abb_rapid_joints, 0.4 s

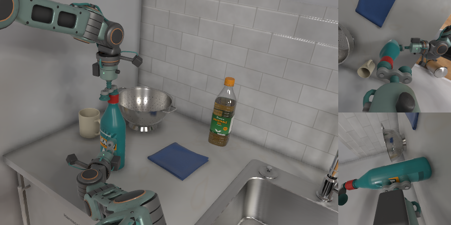R joints 71 -14 56 52 -32 44 2, 682 212 1012, 89 46 0, 1 -1 -100, 0. L joints 128 -1 -1 61 -5 -65 107, 692 235 1183, 2 -1 -100, -98 -21 -1, 0. Torso joints 786. Camera 56 -394 1592, 75 48 -45, 58 -81 9
T_ROB_R: MoveAbsJ [70.8,-13.6,56.2,51.5,-31.8,44.1,2.2], vmax, fine, tool0;
T_ROB_R: g_MoveTo 0.0;
T_ROB_L: MoveAbsJ [127.6,-0.8,-1.1,61.4,-5.3,-65.2,107.1], vmax, fine, tool0;
T_ROB_L: g_MoveTo 0.0;
Set_torso [786.0];

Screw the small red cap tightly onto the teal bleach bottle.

T_ROB_R: MoveAbsJ [70.9,-13.5,56.2,51.7,-31.9,44.1,2.1], vmax, fine, tool0;
T_ROB_L: MoveAbsJ [125.1,-0.3,-8.0,57.0,-22.2,-67.9,76.8], vmax, fine, tool0;
